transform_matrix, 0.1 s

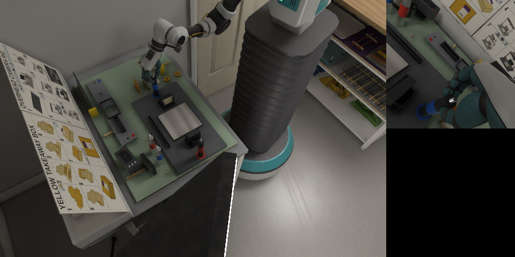R 506 -335 948, 0 1 -100, 100 -2 0, 18, tips 15 30 124, 24 63 125, 6 64 125, -10 42 56, -22 42 51. Base. Camera 1028 409 1948, -38 -36 -85, -68 73 -1
matrix: 0.018 1.000 -0.001 0.506 1.000 -0.018 0.013 -0.335 0.013 -0.001 -1.000 0.948; gripper: 0.018; thumb: 0.015 0.030 0.124; index: 0.024 0.063 0.125; middle: 0.006 0.064 0.125; ring: -0.010 0.042 0.056; little: -0.022 0.042 0.051
base: 0.000 0.000 0.000

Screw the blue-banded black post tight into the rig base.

matrix: 0.508 0.861 0.001 0.507 0.861 -0.508 0.004 -0.334 0.004 -0.001 -1.000 0.949; gripper: 0.004; thumb: 0.017 0.042 0.121; index: 0.023 0.057 0.123; middle: 0.006 0.059 0.123; ring: -0.011 0.044 0.055
base: 0.000 0.000 -0.001
